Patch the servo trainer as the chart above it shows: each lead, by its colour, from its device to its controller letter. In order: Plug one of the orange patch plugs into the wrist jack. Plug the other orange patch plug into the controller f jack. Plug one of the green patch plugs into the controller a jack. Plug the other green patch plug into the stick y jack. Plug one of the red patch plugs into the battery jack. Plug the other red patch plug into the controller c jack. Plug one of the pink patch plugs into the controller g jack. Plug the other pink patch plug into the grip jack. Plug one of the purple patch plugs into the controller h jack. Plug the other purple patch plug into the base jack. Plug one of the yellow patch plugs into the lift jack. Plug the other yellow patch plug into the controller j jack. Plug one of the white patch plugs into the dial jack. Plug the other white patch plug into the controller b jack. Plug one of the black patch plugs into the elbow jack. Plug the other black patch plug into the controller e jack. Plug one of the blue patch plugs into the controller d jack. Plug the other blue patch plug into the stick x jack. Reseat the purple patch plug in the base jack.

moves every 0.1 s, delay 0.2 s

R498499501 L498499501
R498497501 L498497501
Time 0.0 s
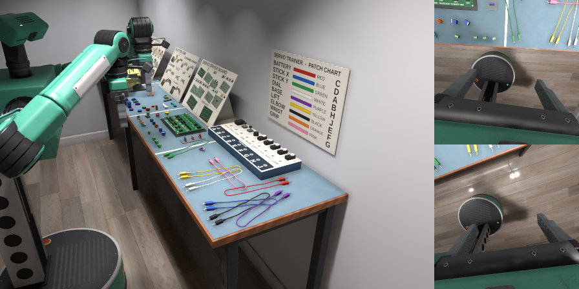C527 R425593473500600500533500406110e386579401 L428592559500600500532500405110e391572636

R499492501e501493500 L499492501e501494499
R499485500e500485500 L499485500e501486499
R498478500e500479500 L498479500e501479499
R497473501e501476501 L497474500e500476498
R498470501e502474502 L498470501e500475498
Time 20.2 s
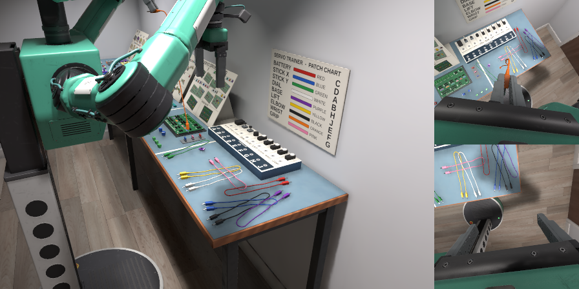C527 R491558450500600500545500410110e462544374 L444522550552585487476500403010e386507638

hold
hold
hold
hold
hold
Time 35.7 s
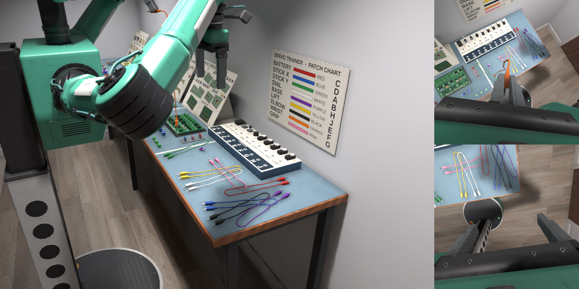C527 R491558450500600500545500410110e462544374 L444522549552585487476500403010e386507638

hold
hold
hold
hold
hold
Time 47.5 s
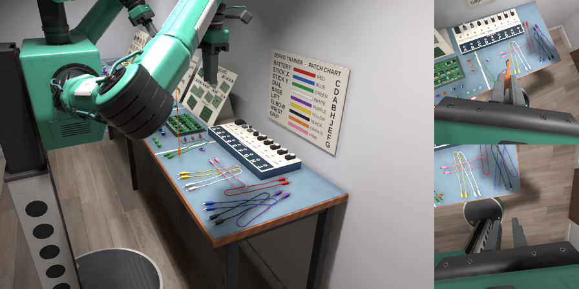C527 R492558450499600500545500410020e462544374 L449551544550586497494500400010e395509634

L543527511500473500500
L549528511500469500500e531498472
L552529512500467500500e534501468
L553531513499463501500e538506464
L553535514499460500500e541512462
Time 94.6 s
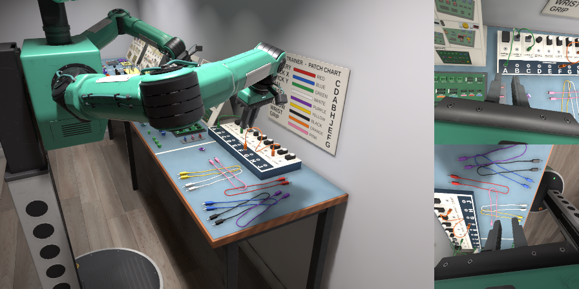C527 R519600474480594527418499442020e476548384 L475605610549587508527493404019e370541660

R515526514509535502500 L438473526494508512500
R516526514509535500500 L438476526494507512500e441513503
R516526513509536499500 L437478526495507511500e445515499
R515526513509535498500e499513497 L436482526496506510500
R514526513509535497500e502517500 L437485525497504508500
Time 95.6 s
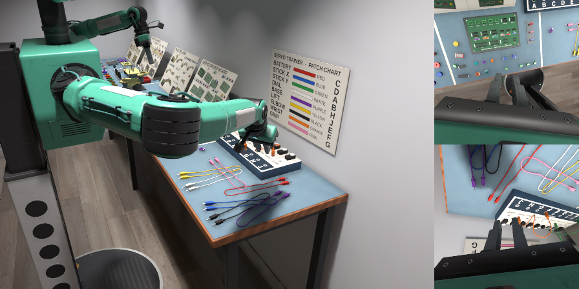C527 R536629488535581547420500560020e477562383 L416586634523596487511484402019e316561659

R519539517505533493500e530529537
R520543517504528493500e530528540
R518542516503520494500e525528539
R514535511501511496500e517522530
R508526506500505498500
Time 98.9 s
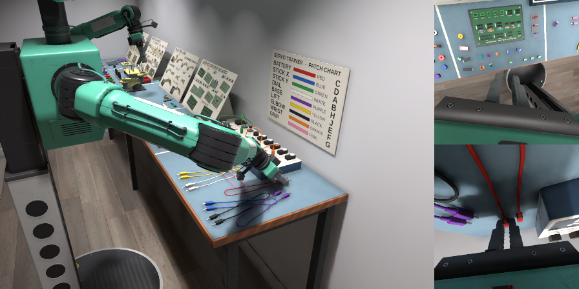C527 R559662499567571522470500595010e495581409 L411585636522597487511484402019e314563659

R473454491e490480478
R467450490e488479477
R463449490e487480478
R462447491e486482478
R462447491e487484481
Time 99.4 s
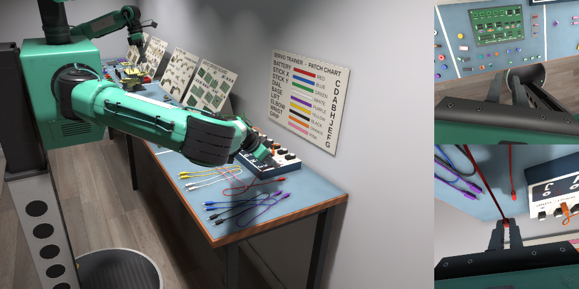C527 R545640496567571522470500595010e488571397 L411585636522597487511484402019e314563659

R464444493e488483486
R467443496e491483490
R472441498e494482494
R476440500e497481499
R481439502500501500500e500478502
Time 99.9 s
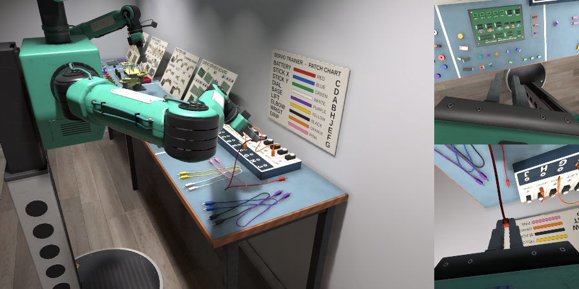C527 R527612492567571522469500595010e482563389 L411585635522597487511484402019e314563659

R484440503
R489442503
R492445504
R494450503
R496454501
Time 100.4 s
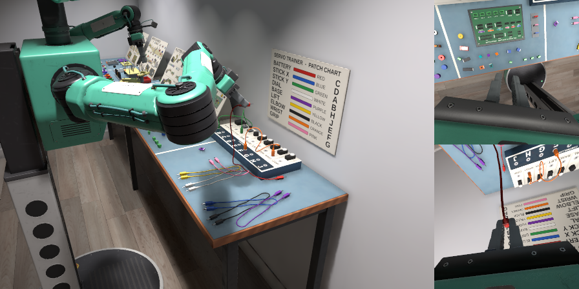C527 R519582494567571521470500595010e483552391 L411585636522597487511484402019e314563659

R497457501e502482507
R498458500e501480508
R497458500e501481508
R497459500e501483509
R497458500e501483510
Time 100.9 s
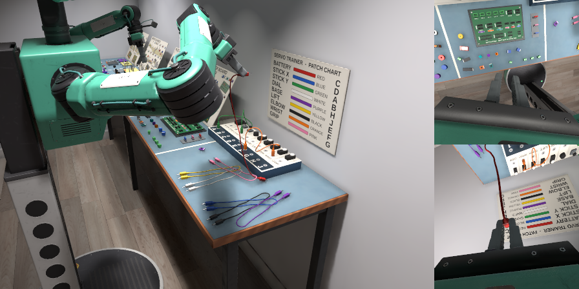C527 R517559495567571521470500595010e483543394 L411585636522597487511484402019e314563659

R498458500e501482511
R498462500
R497467500
R498475499
R498482499
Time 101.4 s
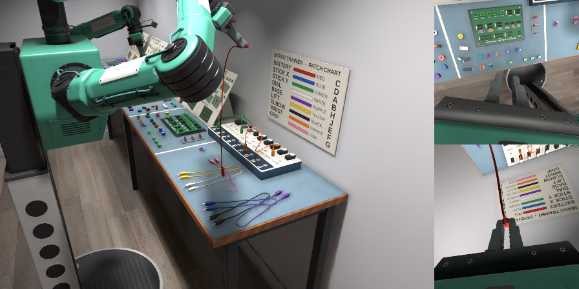C527 R516539495567571521470500595010e483535399 L411585636522597487511484402019e314563659

R499490498
hold
hold
hold
hold
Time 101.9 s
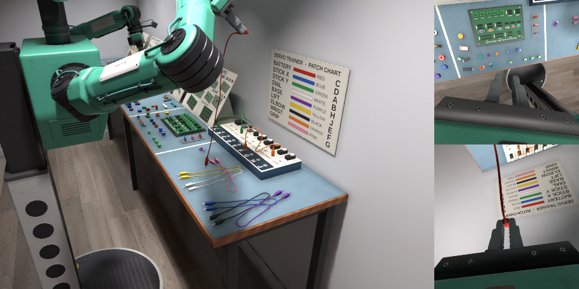C527 R515533495567571521470500595010e483533400 L411585636522597487511484402019e314563659

hold
hold
hold
hold
hold
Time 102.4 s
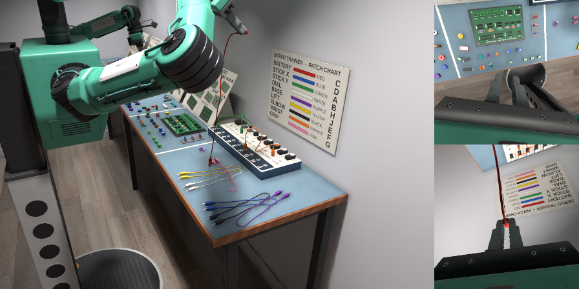C527 R515533495567571521470500595010e483533400 L411585636522597487511484402019e314563659

hold
hold
hold
hold
hold
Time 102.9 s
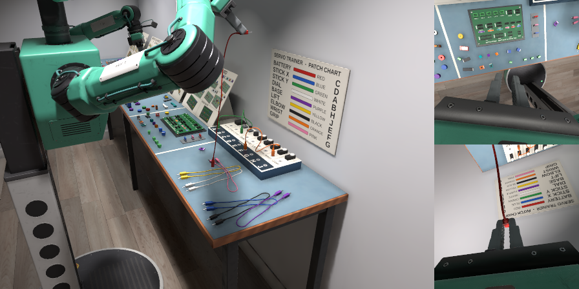C527 R516533495567571521470500595010e483533400 L411585636522597487511484402019e314563659

hold
hold
hold
hold
hold
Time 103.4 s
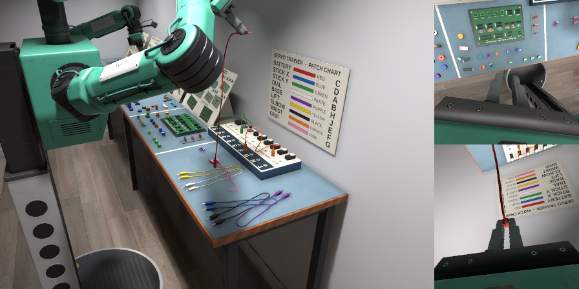C527 R516533495567571521470500595010e483533400 L411585636522597487511484402019e314563659

hold
hold
hold
hold
hold
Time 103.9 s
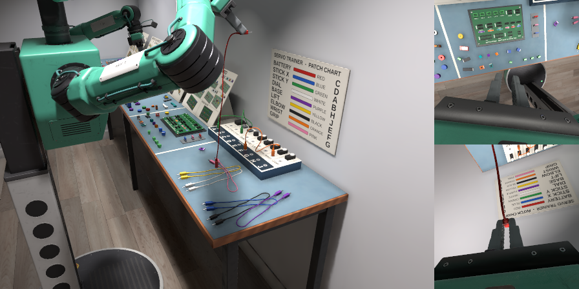C527 R516533495567571521470500595010e483533400 L411585636522597487511484402019e314563659

hold
hold
hold
hold
hold
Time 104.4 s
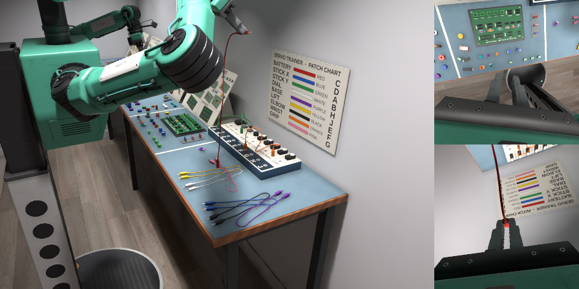C527 R516533495567571521470500595010e483533400 L411585636522597487511484402019e314563659

hold
hold
hold
hold
hold
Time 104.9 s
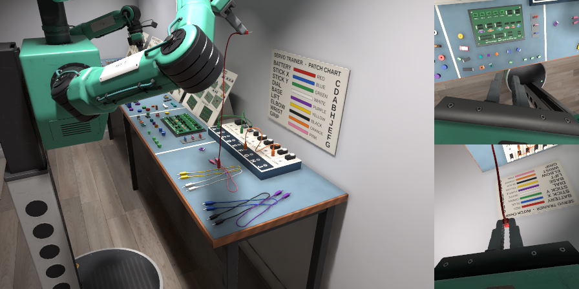C527 R516533495567571521470500595010e483533400 L411585636522597487511484402019e314563659

hold
hold
hold
hold
hold
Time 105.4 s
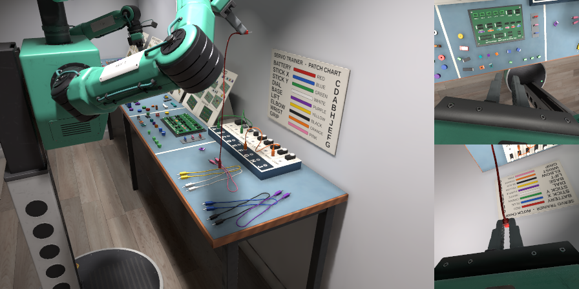C527 R516533495567571521470500595010e483533400 L411585636522597487511484402019e314563659

hold
hold
hold
hold
hold
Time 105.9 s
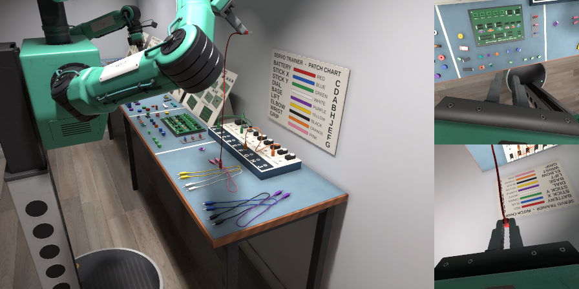C527 R516533495567571521470500595010e483533400 L411585636522597487511484402019e314563659

R495500502498498499500
R491500507496495498500
R487500512492489497500
R484500516488484497500
R480500520485480496500e503488514
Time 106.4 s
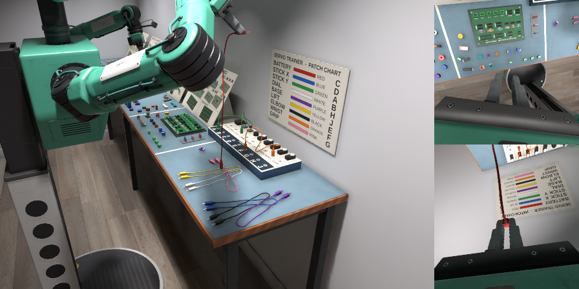C527 R513533498567571522463506593010e484531402 L411585636522597487511484402019e314563659

R476500523483477494500
R473500526483475493500
R472501527483475493500
R471502529483475493500
R470501531483475493500
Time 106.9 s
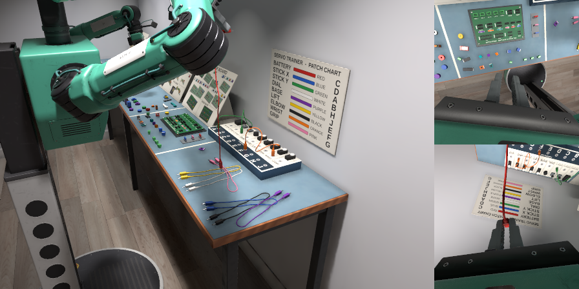C527 R501534511564571528432536564010e487525411 L411585636522597487511484402019e314563659

R467501533483475492500e504481533
R466501534483475492500e502479536
R464502535483475491500e501480539
R464501536484475491500e500482542
R464501537485475491500e499484543
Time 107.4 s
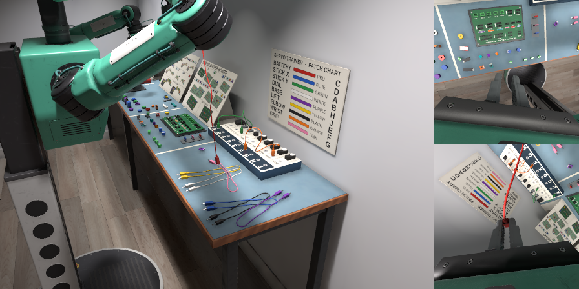C527 R485535529561572533421560515010e488515429 L411585636522597487511484402019e314563659

R464501537485475491500e497484544
R465502535485475490500
R467501532485475490500
R469501530485475489500
R471501528485475489500
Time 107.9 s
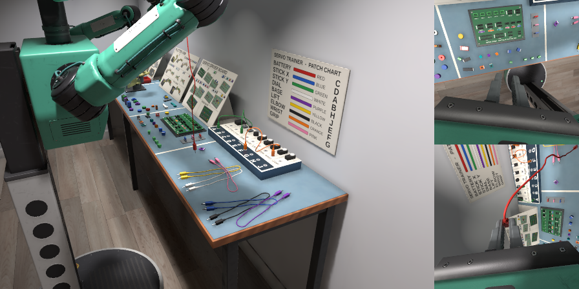C527 R467535548557572538438569463010e486507451 L411585636522597487511484402019e314563659

R474501526486475489500
R476501524486475489500
R477501522486475488500
R478500521487475488500
R480500518488478489500
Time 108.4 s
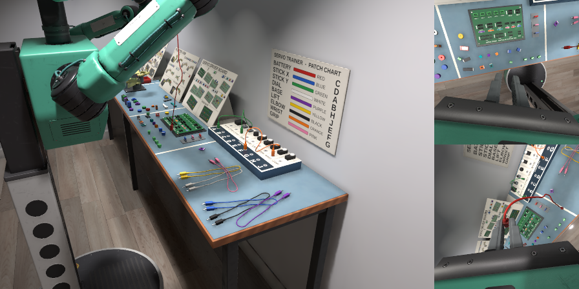C527 R454536563553572544477562425010e482504467 L411585636522597487511484402019e314563659

R483500515490481490500e492496517
R487500511493486493500
R491500507496492496500
R495500503498496498500
hold
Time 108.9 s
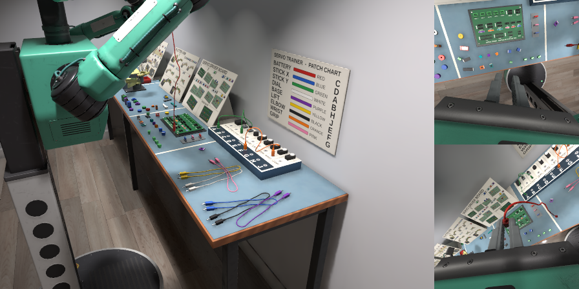C527 R446537571551572547510550414010e479502476 L411585636522597487511484402019e314563659

hold
hold
hold
hold
R500498497
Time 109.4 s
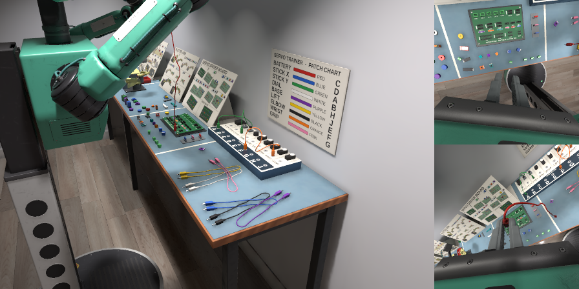C527 R446537571551572547511549414010e479502476 L411585636522597487511484402019e314563659

hold
hold
hold
hold
hold
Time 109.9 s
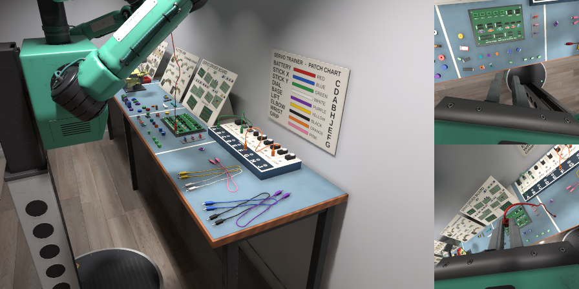C527 R446537571551572547511549413010e479502476 L411585636522597487511484402019e314563659

hold
hold
R498504498
R496510498
R494517498
R494522498
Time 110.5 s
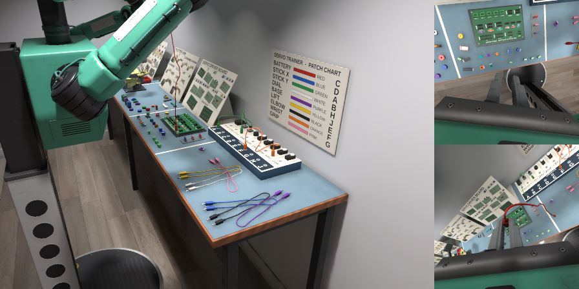C527 R446538571551572547511549414010e479502476 L411585636522597487511484402019e314563659

R495528499
R498533501
R505534505
R512533509
R522531514499498499500
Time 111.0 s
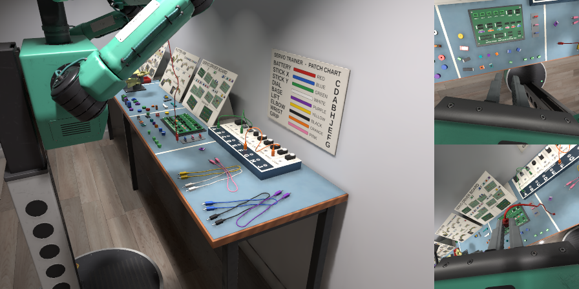C527 R444552572551572547511549414010e482507481 L411585636522597487511484402019e314563659

R530530519498496498500
R537529523497492496500
R542528527495489494500e513523503
R545530529494487493500e512523504
R546532530494487492500
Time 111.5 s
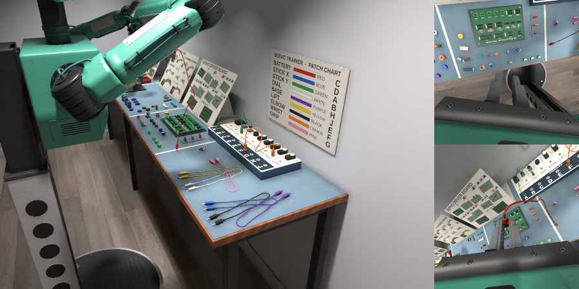C527 R459568582550572548520545413010e488519484 L411585636522597487511484402019e314563659

R546536530494487492500
R545539529494487492500
R544541528495487492500
R543542527495487492500
R542544526494486492500
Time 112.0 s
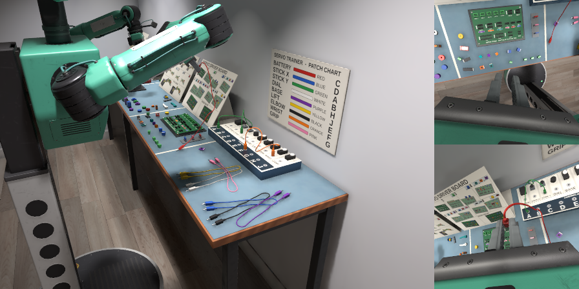C527 R483587598548572550544530415010e494533488 L411585636522597487511484402019e314563659

R540546524494486492500
R538548521495487491500
R533550517495487491500
R527551512495487492500
R521551508495488492500
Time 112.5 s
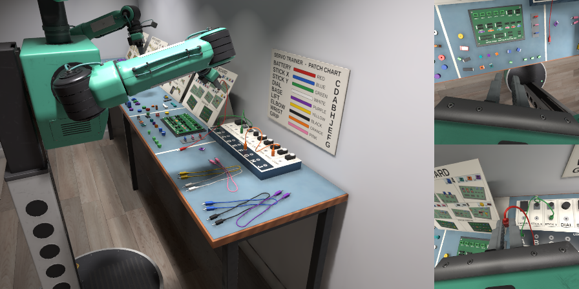C527 R504612611545571553566513426010e495548495 L411585636522597487511484402019e314563659

R513550505496491494500
R507548502497494496500
R502541500499497498500e496525511
R500532498
R499522498
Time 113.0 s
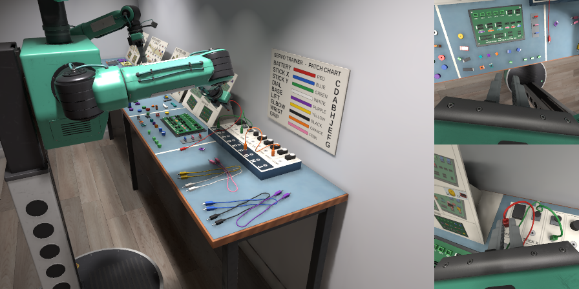C527 R512639615544571555578500438010e494563501 L411585636522597487511484402019e314563659

R499515498
R499508499
hold
hold
hold
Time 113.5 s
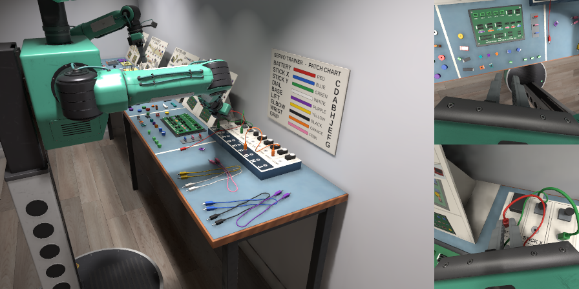C527 R512648615544571555578500438010e494568502 L411585636522597487511484402019e314563659

hold
hold
hold
hold
hold
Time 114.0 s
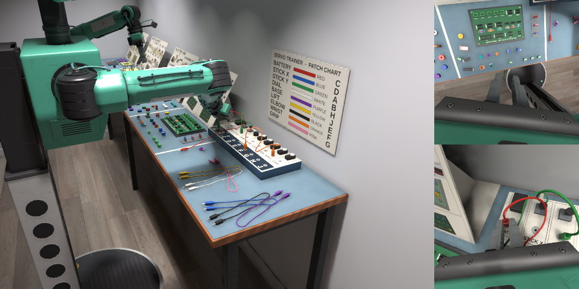C527 R512648615544571555578500438010e494568502 L411585636522597487511484402019e314563659

hold
hold
hold
hold
R506500498
R511502497
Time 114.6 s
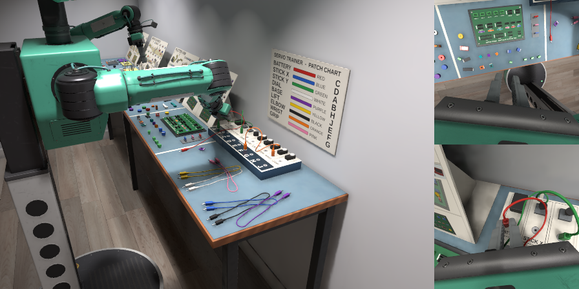C527 R512648615544571555578500438010e494568502 L411585636522597487511484402019e314563659

R509504497
R503504498
R499505498
R498507498
R499509498
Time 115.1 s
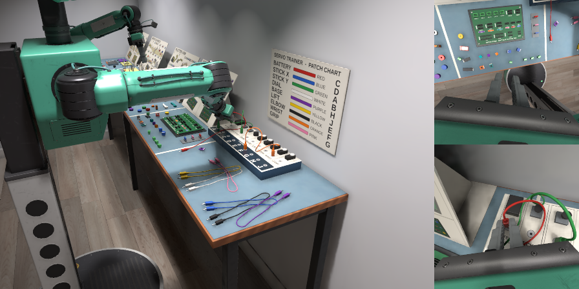C527 R516650615544571555578500438010e494570502 L411585636522597487511484402019e314563659

R499512498
R499514498
R499516498
R499513498
R499511498
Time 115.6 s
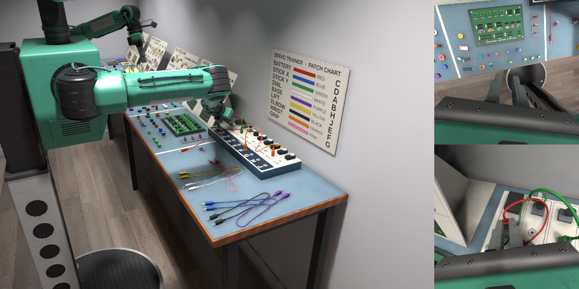C527 R515654615545570556578500438010e494573502 L411585635522597487511484402019e314563659

R499507498
R499502498
R499501498
hold
L498498498500500500500
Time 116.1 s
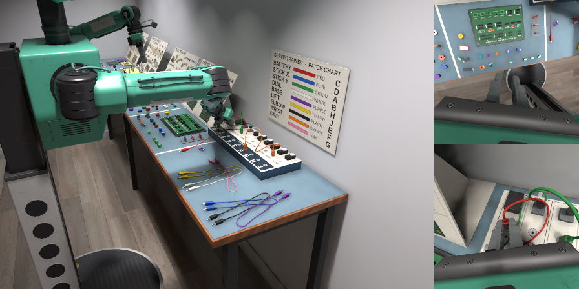C527 R515654615544570556578500438010e494573502 L411585636522597487511484402019e314563659

hold
hold
R499501498499500500514 L500499498
R499501498499500500509
hold
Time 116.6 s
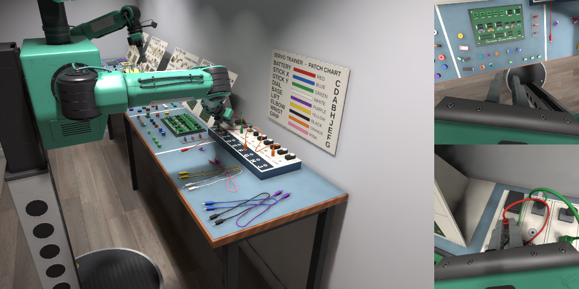C527 R515654615544570556578500438010e494573502 L411585636522597486511484402019e314563659

hold
R499496497
R496488494
R492478489
R485468483499500501500
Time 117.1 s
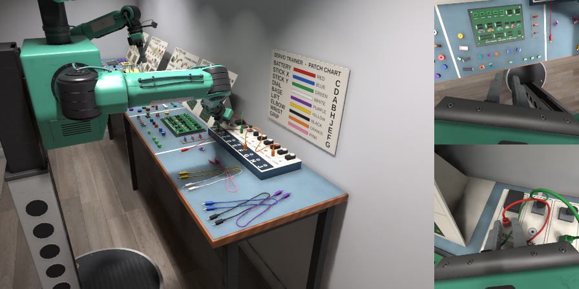C527 R515654614544571555578500438019e494571501 L411585636522597486511484402019e314563659

R480462478496501504500
R473461473488504510500
R469466470480506516500
R467475471476506521500
R467485472475506523500
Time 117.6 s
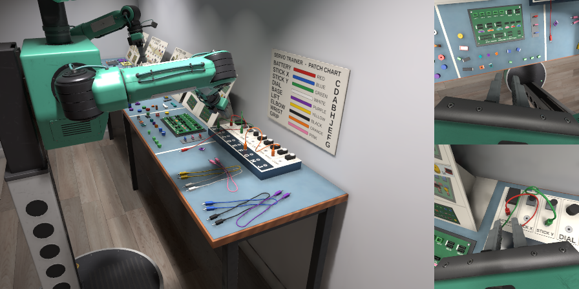C527 R505637604539580545576500435019e496553496 L411585635522597486511484402019e314563659

R467494472475507524500
R466500471475507525500
R466506471475507526500
R467511473476507526500
R468516474477507527500
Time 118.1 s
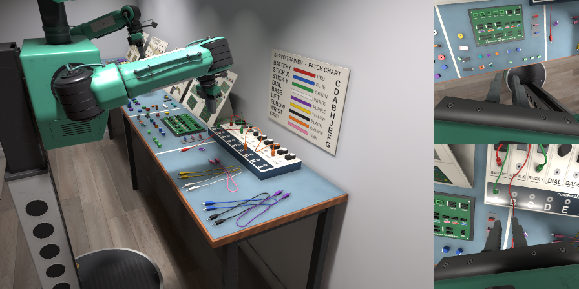C527 R488632590503600503568500427019e494554500 L411585636522597486511484402019e314563659

R470521474478507527500
R471526475479507527500
R473530477482506525500
R476533480486504520500
R481533483491503513500
